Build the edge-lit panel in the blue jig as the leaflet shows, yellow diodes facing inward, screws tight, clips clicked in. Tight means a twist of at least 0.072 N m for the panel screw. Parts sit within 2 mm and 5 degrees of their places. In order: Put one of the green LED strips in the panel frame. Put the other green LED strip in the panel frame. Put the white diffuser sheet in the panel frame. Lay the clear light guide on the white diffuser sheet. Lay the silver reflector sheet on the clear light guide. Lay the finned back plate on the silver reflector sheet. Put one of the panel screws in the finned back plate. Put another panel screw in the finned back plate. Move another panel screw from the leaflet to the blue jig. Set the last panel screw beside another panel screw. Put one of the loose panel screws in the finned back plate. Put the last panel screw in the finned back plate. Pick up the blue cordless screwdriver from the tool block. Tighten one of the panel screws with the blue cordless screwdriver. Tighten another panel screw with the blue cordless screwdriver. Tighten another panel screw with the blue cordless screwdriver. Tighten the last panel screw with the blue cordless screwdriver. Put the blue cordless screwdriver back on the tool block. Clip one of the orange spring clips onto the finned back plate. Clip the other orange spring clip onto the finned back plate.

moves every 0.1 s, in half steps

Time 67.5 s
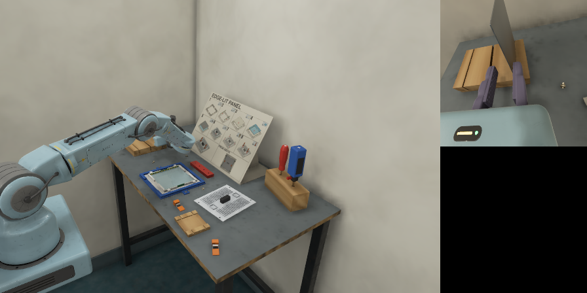C526 R434653596441521578579497561026e435599493

R487500506
hold
hold
hold
R500500500500500500474
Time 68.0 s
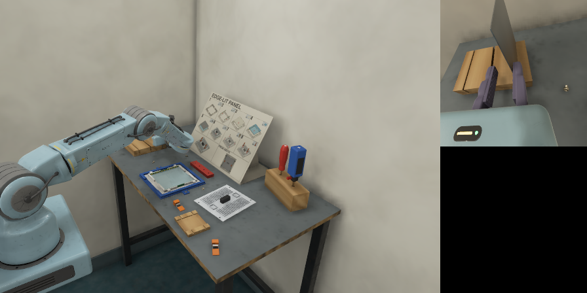C526 R432653596441521578579497561026e434599494

hold
hold
hold
hold
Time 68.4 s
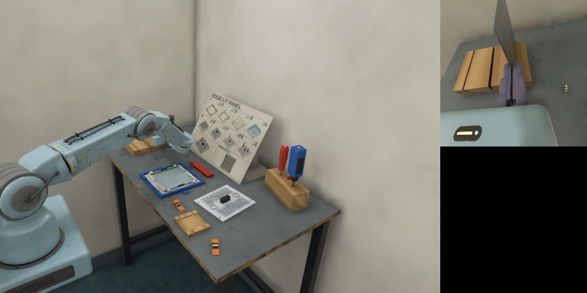C526 R432653596441521578579497561001e434599494

hold
hold
hold
R500486500
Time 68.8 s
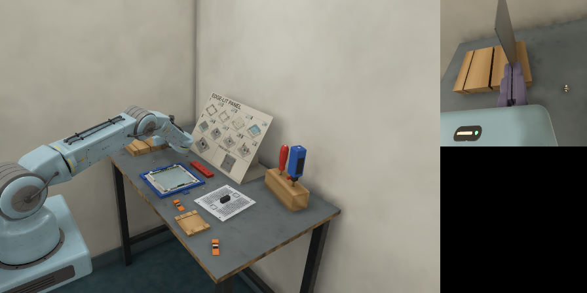C526 R432653596441521578579497561000e434599494

R498460498
R498452498498502502500
R500472500495506507500
R502488500492512515500
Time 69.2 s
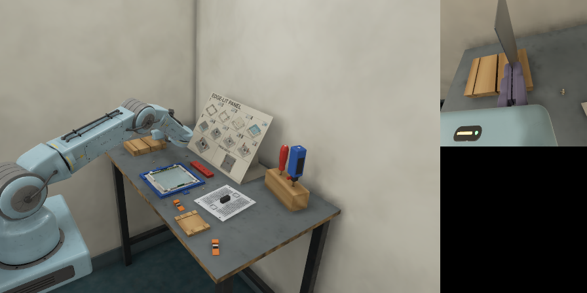C526 R432646596442521579581500559000e433592493

R502490500489520520500
R503488495486524525500
R503488495486524525500
R505490493488524524500
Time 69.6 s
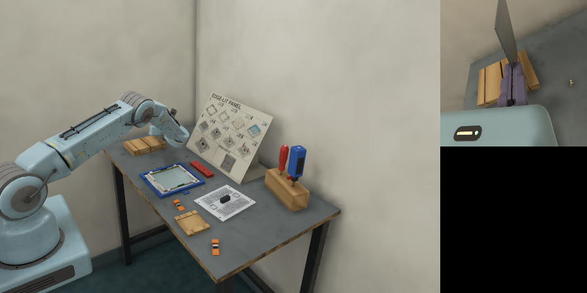C526 R433644595452520586588519544000e434585491

R503490491490524524500
R502492488490526524500
R504494485490526524500
R503494483492526524500
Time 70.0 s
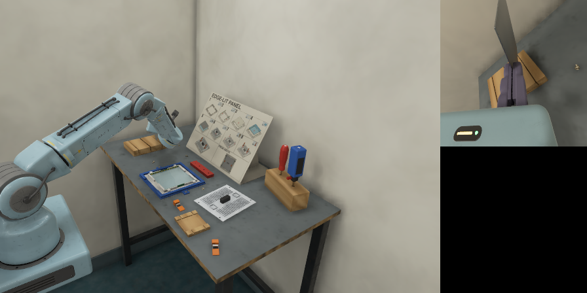C526 R433642593466520592589538525000e434578488

R505496479494526523500
R504496477494528525500
R504498475494528523500
R506498473496528523500
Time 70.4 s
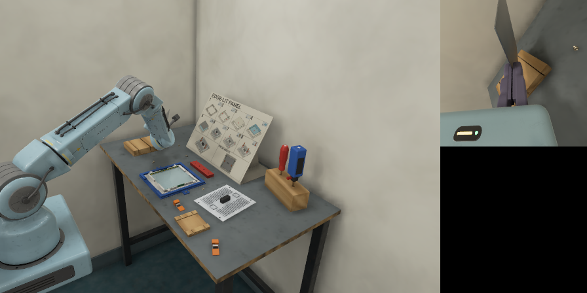C526 R434641588481520596583555505000e434572484

R507500468498528523500
R506502464498528523500
R504504463500528524500e507484483
R505504459500528524500e509486482
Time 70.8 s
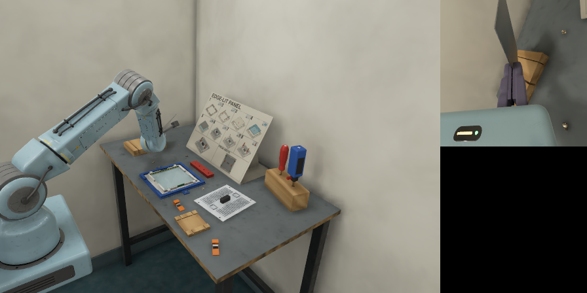C526 R435642580499519598571569487000e435567481

R509506456502528524500e509488484
R506506452502528522500e508490487
R506508450504528522500
R507508448504528524500
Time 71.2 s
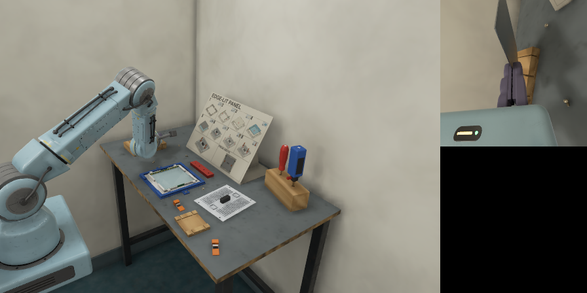C526 R437643570516519597554580475000e437565478

R507510446506528523500
R508512442506528523500
R506514438508528523500
R507514436510528523500
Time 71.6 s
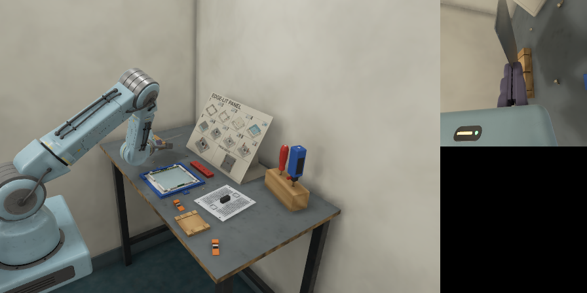C526 R438646557533519593533590470000e441565474

R507516434510526523500e537524480
R508518430510526523500e541530477
R510518427512526522500e541536477
R508522428514526522500e545544476
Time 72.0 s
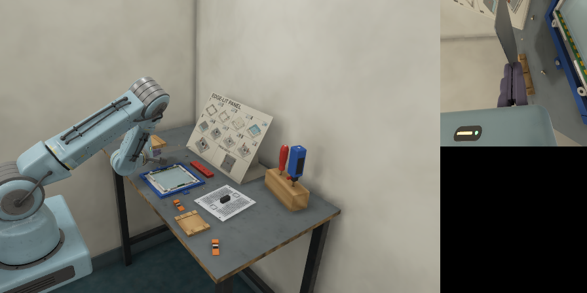C526 R440649542547519586510596473000e450571469

R510522425514526522500e550552469
R509522423516526522500e553560465
R511524423518524521500e556570458
R511522431516520520500e550570457
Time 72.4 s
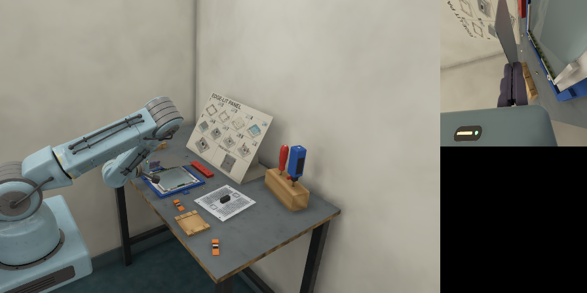C526 R442654525559519578490598484000e461584462

R509518448513516514500
R505510471509510507500
R502506488505504503500
hold
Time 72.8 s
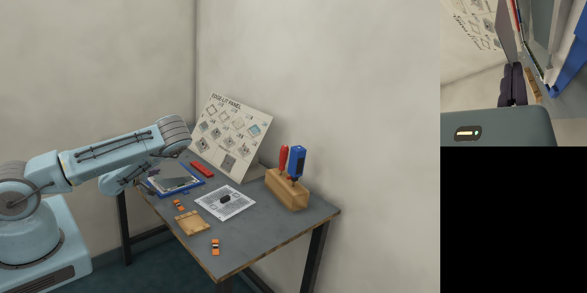C526 R444657517564519574481598491000e467593456

hold
hold
R502512502
R503522504
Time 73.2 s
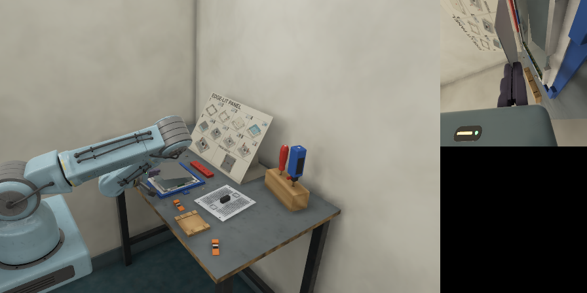C526 R444659517564519575481598492000e467593456

R501524504
R502518500498500498500
R506510497
R510504496
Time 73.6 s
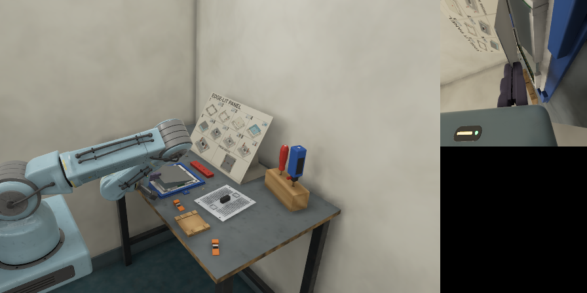C526 R445662518564519574482598491000e467596458

R508504499498500498500
R502506502495500497500
hold
hold
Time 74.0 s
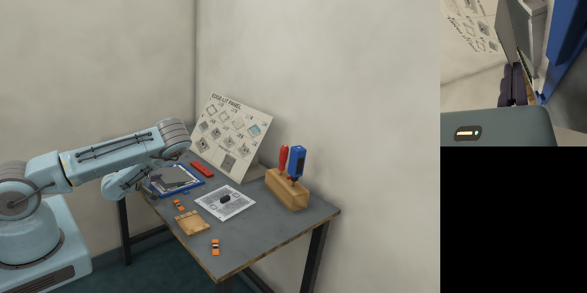C526 R446663518564520574483598489000e466596458

hold
R500500500500500500540
R500500500500500500540
R500500500500500500540
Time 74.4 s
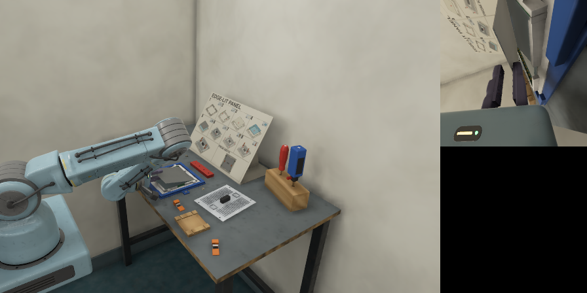C526 R446663518564520574483598488023e466595458

R500500500500500500534
hold
hold
hold
hold
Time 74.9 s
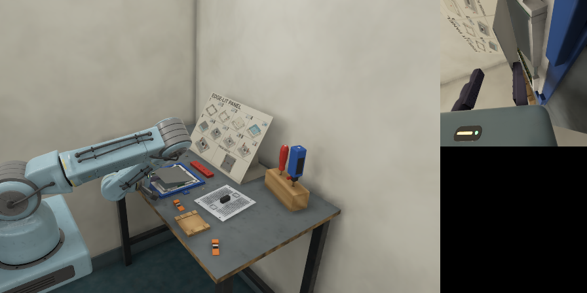C526 R446663518564520574483598488050e466595458

R500500500497500505500
R498504500490500514500
R498506500485500519500e491448497
R500506500483500521500
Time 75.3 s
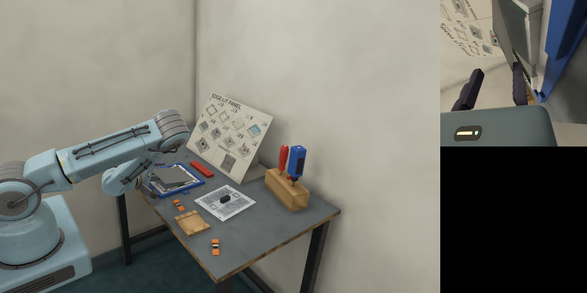C526 R445664518562532572474594481050e465589458

R500504498484500523500
R498504498484500523500
R498506498482500523500e491450483
R496506501480500528500
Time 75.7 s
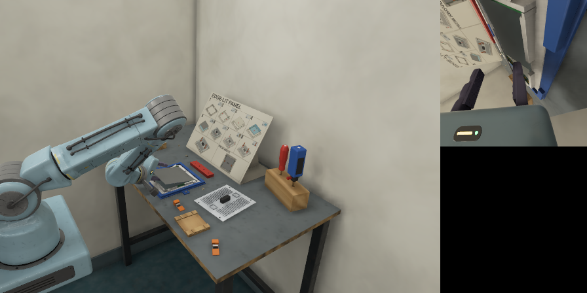C526 R445665517554551566458585469050e462578456

R496506499479500530500
R497506496480500528500
R497506496482500525500e493466481
R496506499484500523500
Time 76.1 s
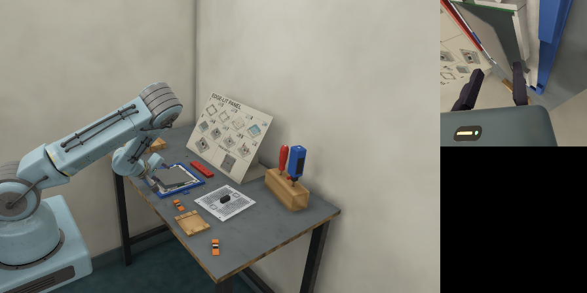C526 R444666517542570558442570458050e460569452

R496504499485500519500
R495504497489500516500
R497504496489500516500e494482491
R497504496485500521500
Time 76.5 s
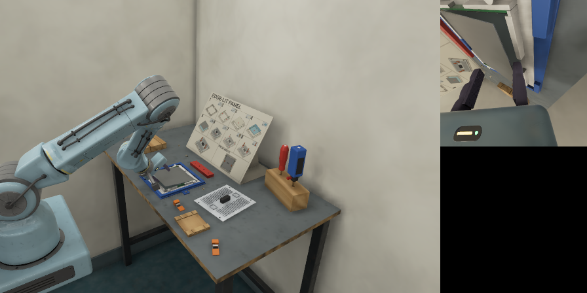C526 R443667516534579551435559452050e458564450

R495504497484500523500
R493504495483500521500
R493504495489500516500e486482502
R493500495493500509500
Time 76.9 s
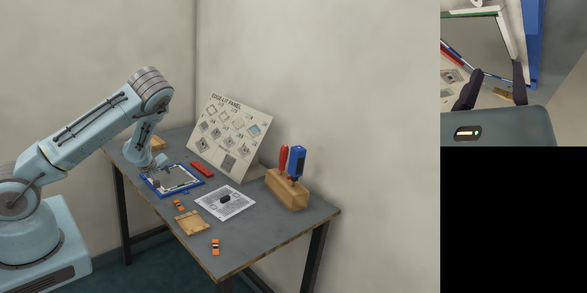C526 R442668515520589542427542446050e455559450

R495500495
hold
hold
hold
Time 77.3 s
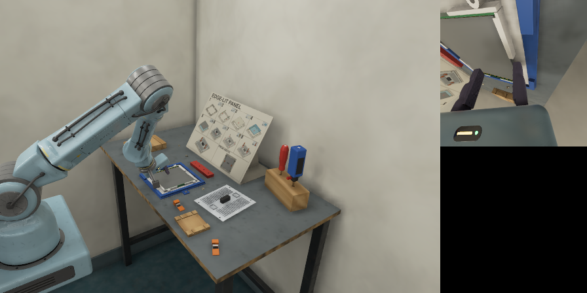C526 R441668515520589541427541446050e454558450

R498484500500500500505
R500470498500498502500
R507470491506496511500e504478461
R521478482510492521500e525492435
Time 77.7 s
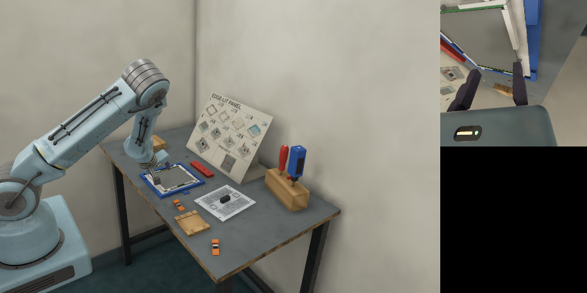C526 R441663514516589543426540446055e453553447

R549486467512490520500
R574490455511490516500
R591494448508492513500
R595496451503494506500
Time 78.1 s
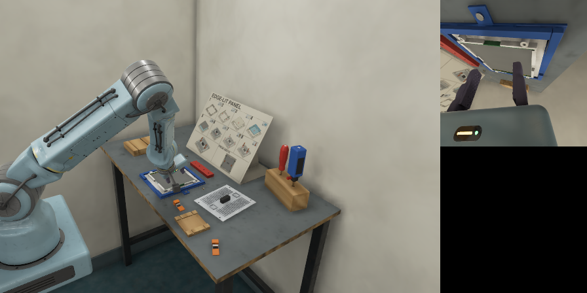C526 R458661504501587550425534443055e457551432

R596498455496494501500
R596496457491496497500e469474532
R595494462487498494500
R595494462480500491500
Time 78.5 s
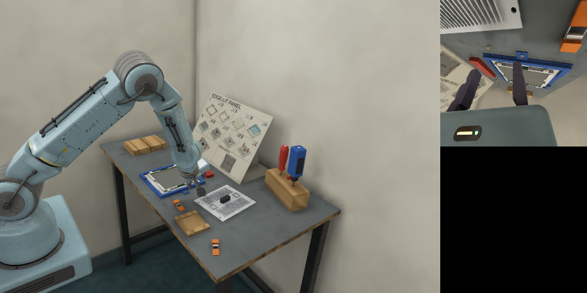C526 R479660495502590543428531438055e451546437

R590492469474500490500
R586494471469500487500
R577494475467502485500
R565494479465504486500
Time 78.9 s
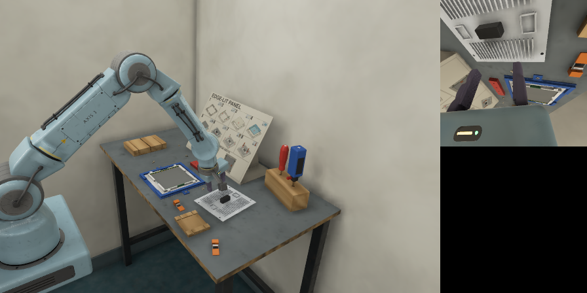C526 R495658490510596525430524433055e444547453

R554494485465504486500
R544496486465504486500
R536496488463504486500
R531498491463504488500
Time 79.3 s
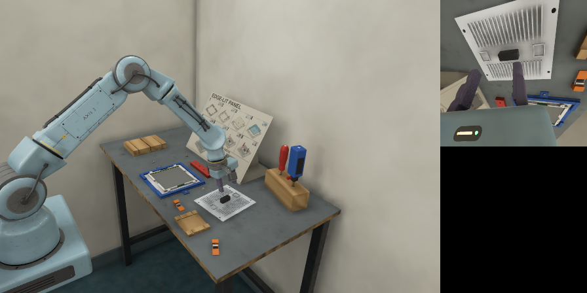C526 R507656485521598495429512430055e437554469

R527500491463504488500
R523500492465504488500
R515500495472504491500
R510502496481502493500
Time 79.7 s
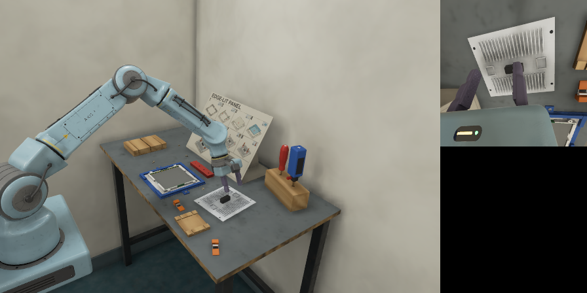C526 R511656484528592473427502431055e431564482

hold
R500502500496500499500
hold
R500500500500500500500
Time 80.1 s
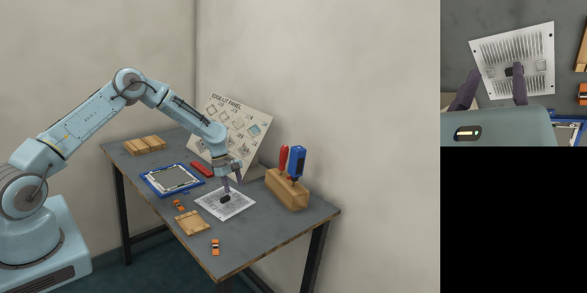C526 R512656484529591470427500431055e430566484

R496504501e495504505
R476520504e484508515
R459540509
R465546506
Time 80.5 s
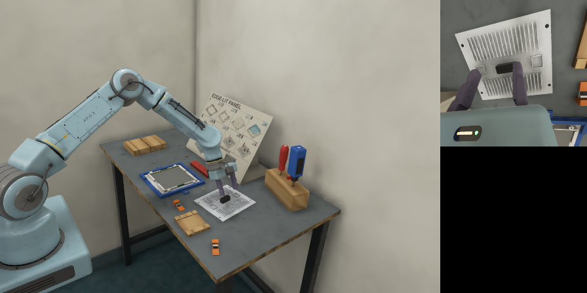C526 R506662485529591470427500431055e427568487

R481546505
R497536505500502500500
R503524506
R505512503
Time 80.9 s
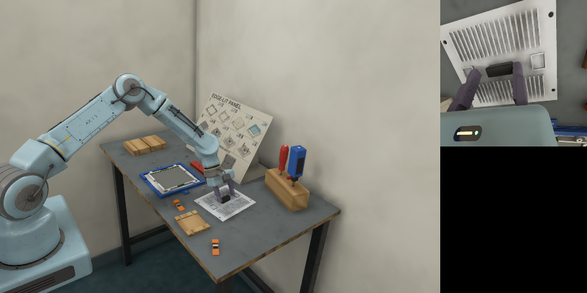C526 R505668486529591470427500432055e428572489

hold
hold
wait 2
R500500500500500500460
R500500500500500500460
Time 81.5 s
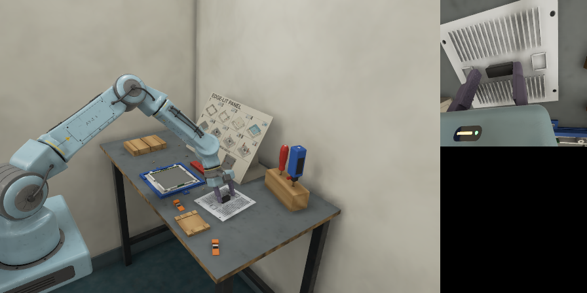C526 R505669486529591470427501432053e428573489

R500500500500500500460
R500500500500500500460
R500500500500500500460
hold
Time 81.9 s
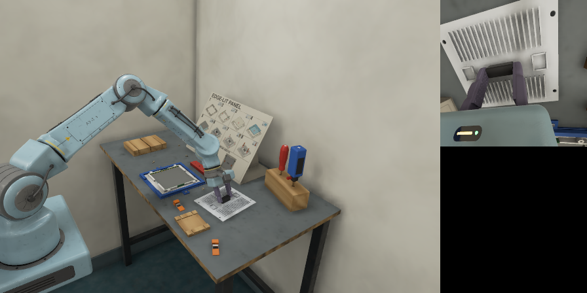C526 R505669486529591470427501432039e428573489

R500496500
R500478500
R500460500500498500500
R498466500500492500500
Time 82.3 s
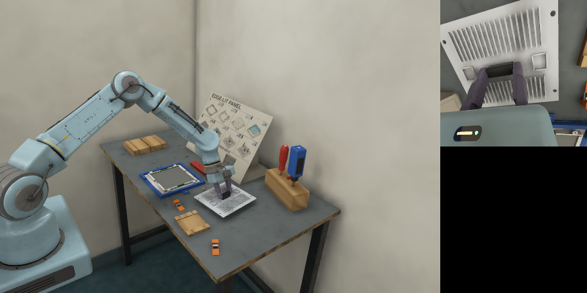C526 R505663486529591470428500431039e427570488

R498482502498484498500
R493490507498476498500
R488490510500470498500
R482490513500466498500
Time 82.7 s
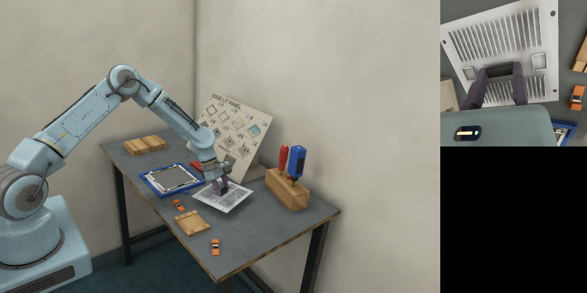C526 R504661487535590476442500418039e425564486

R476494516500464498500
R469498519500466498500
R465500522500466500500
R464500524500464500500
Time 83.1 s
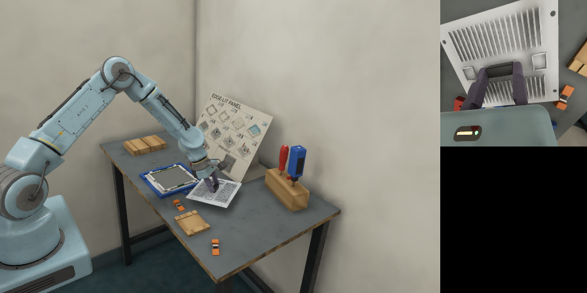C526 R498661491541590484463500407039e421558485

R463500522500466498500
R457500523500466500500
R458500525500466500500
R460500525500466500500
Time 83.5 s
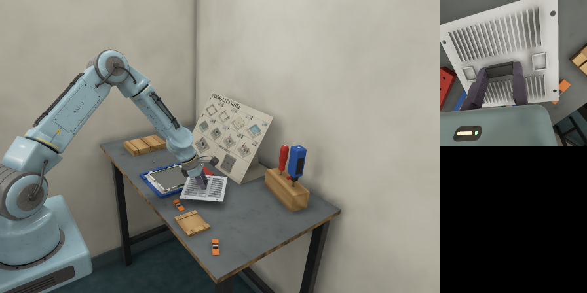C526 R488661497544590497492500400039e417553483

R458502525500464500500
R458500525500464500500
R459500523500466502500
R461500523500466502500
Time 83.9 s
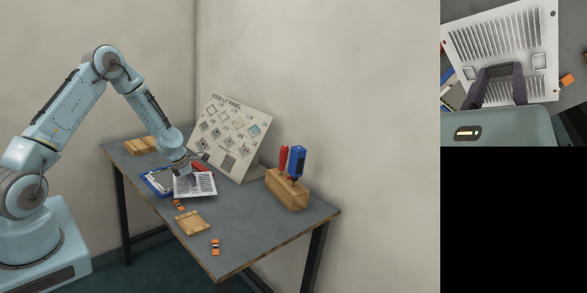C526 R479662502543590508519500402039e415549481

R465498520500466502500
R465498520500466502500
R465500520500466502500
R469498519500466502500
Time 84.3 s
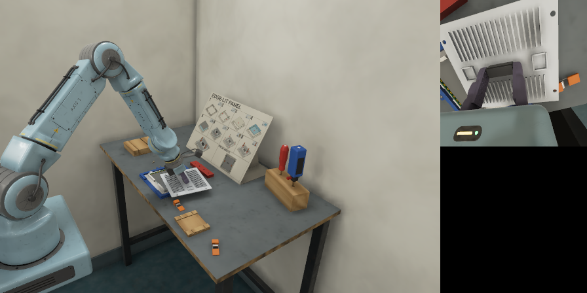C526 R471661507539590519544500410039e416546477

R470498517500466502500
R478500512500474502500
R486500511500482502500
R495498505500490500500
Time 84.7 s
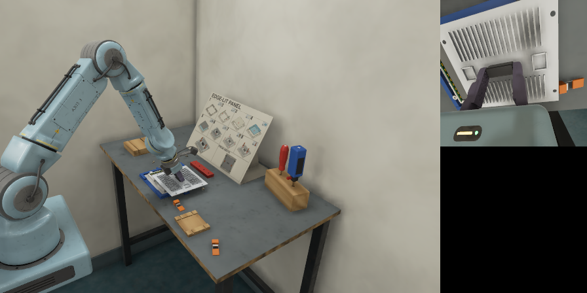C526 R467661509534591525559500419039e418544474

R498498500500496500500
hold
hold
R485502521
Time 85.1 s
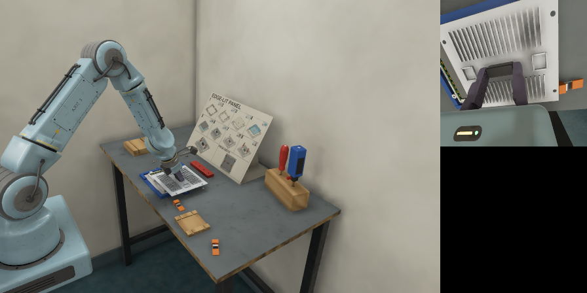C526 R467661509534591525559500420039e419544473

R469502544
R460502553500502500500
R463504547
R475510533
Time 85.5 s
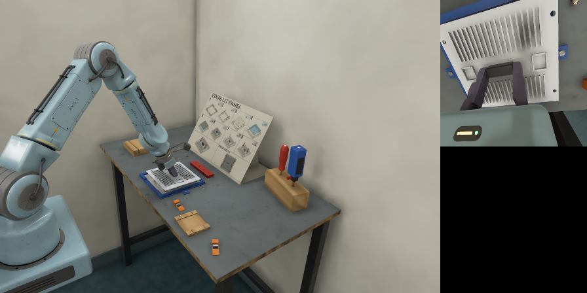C526 R459663520534591525559500419039e411546480

R487514518
R497514505
R498510500
R500506500
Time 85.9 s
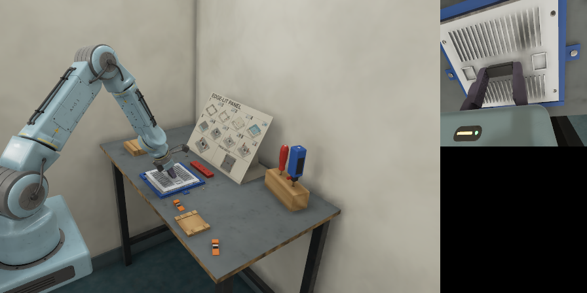C526 R458665521534591525559500419039e410549483

hold
hold
R500502500500500500513
hold
hold
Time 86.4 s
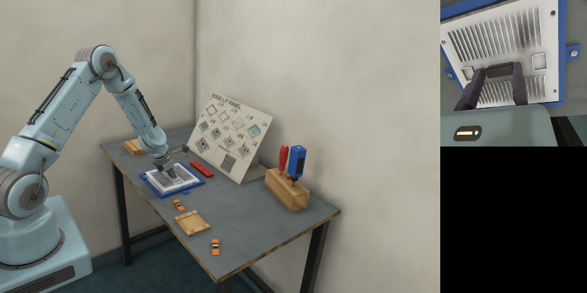C526 R458666521534591525559500419052e410549483

hold
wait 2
R502496498
R503490495
R503480493
